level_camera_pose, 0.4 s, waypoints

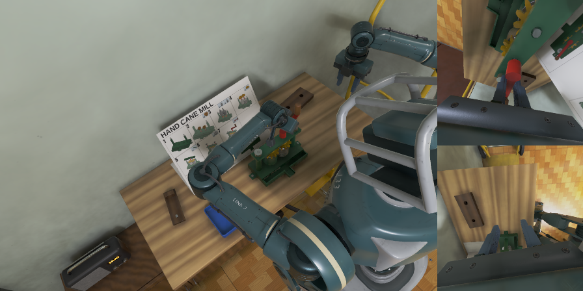R 356 797 770, 0 100 0, 70 0 -71, 45. L 135 879 667, 31 87 37, -77 0 64, 15. Base. Camera 1053, -11 82 56, 99 14 0
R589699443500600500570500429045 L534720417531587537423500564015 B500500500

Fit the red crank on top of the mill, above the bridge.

L534722417531587538423500564000
